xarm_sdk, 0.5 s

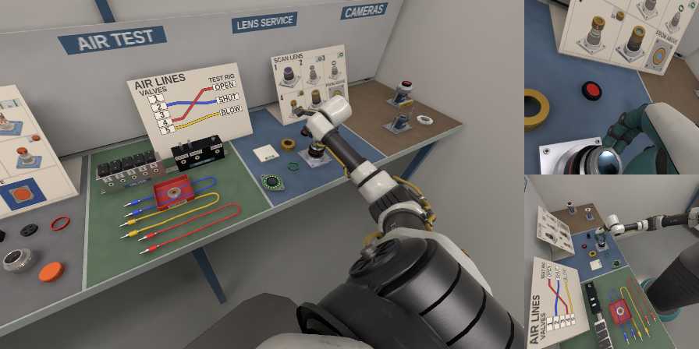R 465 -618 964, 1 -2 -100, 65 -76 2, 38, tips 15 20 124, 24 73 125, 6 73 125, -10 43 56, -22 42 51. Base. Head -36 46. Camera 66 -53 1477, 55 -41 -73, -59 -81 1
arm.set_servo_cartesian([464.9, -617.9, 963.8, 178.8, 0.0, 40.3])
arm.set_gripper_position(337)
arm.move_thumb(15.0, 19.8, 124.1)
arm.move_index(23.6, 72.6, 125.3)
arm.move_middle(6.3, 73.2, 125.2)
arm.move_ring(-10.0, 43.0, 55.8)
arm.move_little(-22.0, 41.9, 51.1)
base.move(0.0, 0.0, 0.0)
head.move(-35.9, 45.9)

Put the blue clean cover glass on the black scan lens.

arm.set_servo_cartesian([465.0, -617.9, 963.2, 178.9, 0.0, 40.3])
arm.set_gripper_position(494)
arm.move_thumb(14.8, 11.3, 124.1)
arm.move_index(23.6, 82.0, 125.4)
arm.move_middle(6.3, 81.6, 125.3)
arm.move_ring(-10.0, 40.4, 60.4)
arm.move_little(-22.0, 41.3, 54.7)
